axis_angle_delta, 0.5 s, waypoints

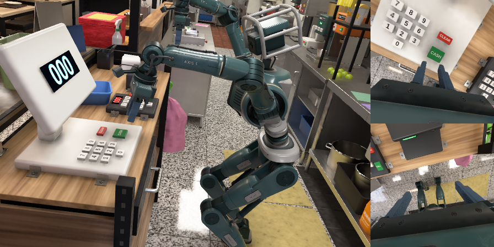R 430 -121 1160, 0 0 -100, 0 -100 0, 110. L 528 496 1038, 25 1 -97, 27 -96 6, 30. Camera 372 1414 1466, -2 -90 -43, -99 -4 12

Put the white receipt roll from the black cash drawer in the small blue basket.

right position: 0.0 0.0 0.0; rotation: 0.46 0.89 0.01 0.1
left position: 3.1 -0.5 -3.9; rotation: -0.32 0.66 0.68 6.5; gripper: 0.0
